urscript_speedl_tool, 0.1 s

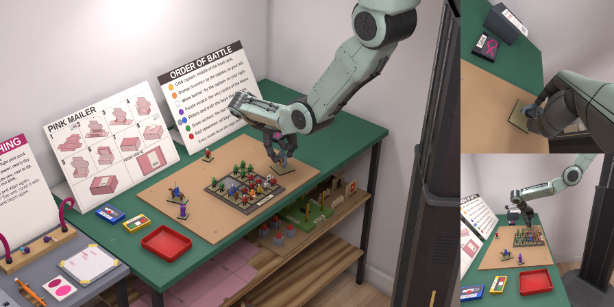R 165 1305 1961, 16 97 -15, 89 -8 44, 20, tips 19 29 148, 20 82 150, 8 52 89, -13 48 80. Base. Camera 1370, -1 55 83, 100 1 0

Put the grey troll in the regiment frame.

speedl(in_tool([0.000, 0.000, 0.000, 0.00, 0.00, 0.00]), a=5)
rq_move(225)
set_thumb([0.000, 0.000, 0.000])
set_index([0.000, 0.000, 0.000])
set_middle([0.000, 0.000, 0.000])
set_ring([0.000, 0.000, 0.000])
set_base([0.000, 0.000, 0.00])
